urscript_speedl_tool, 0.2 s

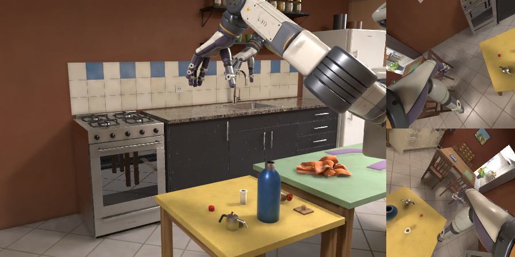R 205 81 1456, -10 99 -2, -79 -10 -61, 96, tips 15 -12 123, 21 106 124, 4 106 125, -13 107 122, -28 104 102. L 58 61 946, 0 100 0, 76 0 -65, 96, tips 15 12 123, 21 -106 124, 4 -106 125, -13 -107 122, -28 -104 102. Base. Camera 641, 0 20 98, 100 1 0

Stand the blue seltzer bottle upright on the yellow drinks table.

speedl(in_tool([0.037, -0.015, 0.020, 0.22, 0.11, -0.24]), a=5) # right
rq_move(0) # right
set_thumb([0.000, 0.000, 0.000]) # right
set_index([0.000, 0.000, 0.000]) # right
set_middle([0.000, 0.000, 0.000]) # right
set_ring([0.000, 0.000, 0.000]) # right
set_little([0.000, 0.000, 0.000]) # right
speedl(in_tool([0.000, 0.000, 0.000, 0.00, 0.00, 0.00]), a=5) # left
rq_move(0) # left
set_thumb([0.000, 0.000, 0.000]) # left
set_index([0.000, 0.000, 0.000]) # left
set_middle([0.000, 0.000, 0.000]) # left
set_ring([0.000, 0.000, 0.000]) # left
set_little([0.000, 0.000, 0.000]) # left
set_base([0.000, 0.000, 0.00])
